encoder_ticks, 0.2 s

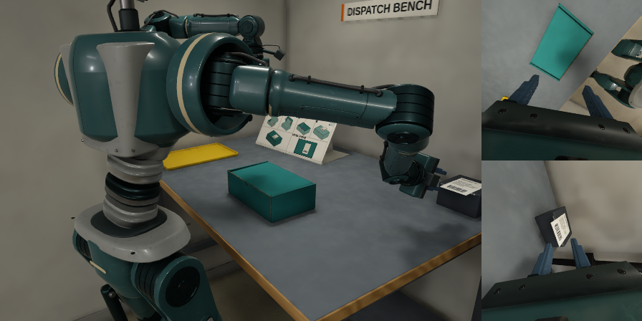R joints 75 62 -114 81 -15 -39 37, 617 -487 125, 88 -31 -36, 32 -18 93, 35. L joints 112 15 -98 91 111 -87 -15, 432 2 331, 0 -1 -100, -100 -1 0, 85. Torso joints 479. Base. Camera -422 -664 519, 72 61 -33, 64 -77 -3
2902,2749,754,2973,1879,1600,2472,35,3321,2213,934,3085,3312,1055,1880,85,479,0,0,2048

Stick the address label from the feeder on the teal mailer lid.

2899,2738,749,2937,1858,1616,2462,35,3320,2214,934,3086,3312,1056,1881,85,479,0,0,2048
